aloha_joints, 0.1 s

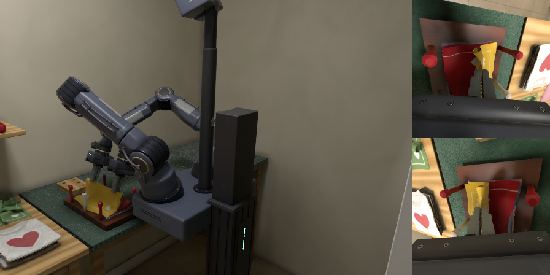R joints -13 71 37 81 -50 41 -114, 456 192 112, 0 42 -91, 1 -91 -42, 2. L joints 12 47 39 134 -75 72 92, 294 191 112, -1 41 -91, -1 91 41, 2. Torso joints 573. Base. Camera -721 878 680, 60 -75 -27, -78 -63 4
[0.209, 0.813, 0.678, 2.338, -1.310, 1.264, 1.599, 0.02, -0.224, 1.245, 0.638, 1.413, -0.868, 0.720, -1.988, 0.02, 0.573, 0.000, 0.000, 0.000]

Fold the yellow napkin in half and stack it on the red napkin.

[0.116, 0.907, 0.635, 2.300, -1.319, 1.325, 1.685, 0.00, -0.156, 1.244, 0.643, 1.478, -0.887, 0.622, -2.004, 0.00, 0.573, 0.000, 0.000, 0.000]
